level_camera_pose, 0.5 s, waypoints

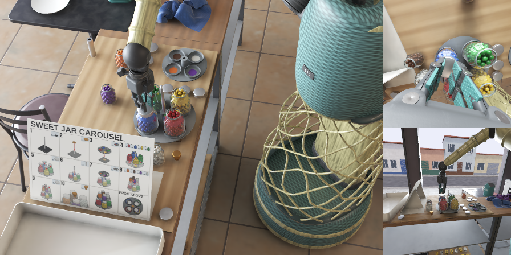R -204 1416 1170, 0 100 -1, 67 1 74, 20. Base. Camera 2388, -2 80 60, 100 3 0
R449854542500600499567501574020 B500500500

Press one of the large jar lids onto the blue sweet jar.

R449858543500600499567501574020
